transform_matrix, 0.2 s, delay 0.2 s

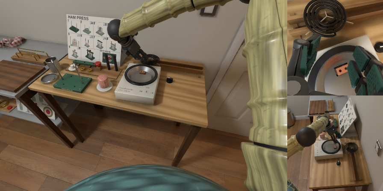R 830 -54 978, 37 -45 -81, -80 -60 -2, 61. Camera 129 -8 1401, 68 -6 -73, -9 -100 0
matrix: 0.478 -0.799 0.365 0.830 -0.659 -0.601 -0.452 -0.054 0.581 -0.024 -0.814 0.978; gripper: 0.061

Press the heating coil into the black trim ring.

matrix: 0.063 -0.996 0.068 0.873 -0.844 -0.090 -0.529 -0.083 0.533 -0.024 -0.846 0.975
